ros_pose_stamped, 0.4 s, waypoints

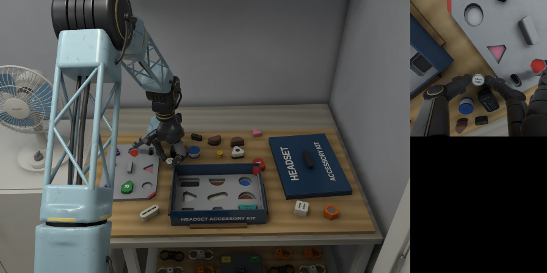R 709 -228 47, 2 2 -100, 78 62 3, 26, tips 0 -27 176, 30 126 155, 0 23 179, -30 126 155. Base. Camera -302 -151 943, 77 -15 -63, -22 -98 -3
pose: {position: {x: 0.7088, y: -0.2283, z: 0.0467}, orientation: {x: 0.434, y: 0.901, z: 0.012, w: 0.006}}
gripper: {position: 0.0264}
thumb: {thumb_x: 0.0000, thumb_y: -0.0270, thumb_z: 0.1760}
index: {index_x: 0.0303, index_y: 0.1263, index_z: 0.1554}
middle: {middle_x: 0.0000, middle_y: 0.0227, middle_z: 0.1788}
ring: {ring_x: -0.0303, ring_y: 0.1263, ring_z: 0.1554}
base: {forward: 0.0000, left: 0.0000, turn_left: 0.000}

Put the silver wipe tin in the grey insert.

pose: {position: {x: 0.6766, y: -0.1964, z: 0.0908}, orientation: {x: 0.466, y: 0.885, z: 0.012, w: 0.007}}
gripper: {position: 0.0114}
thumb: {thumb_x: 0.0000, thumb_y: -0.0190, thumb_z: 0.1736}
index: {index_x: 0.0303, index_y: 0.1261, index_z: 0.1556}
middle: {middle_x: 0.0000, middle_y: 0.0122, middle_z: 0.1752}
ring: {ring_x: -0.0303, ring_y: 0.1265, ring_z: 0.1558}
base: {forward: 0.0001, left: 0.0000, turn_left: 0.000}
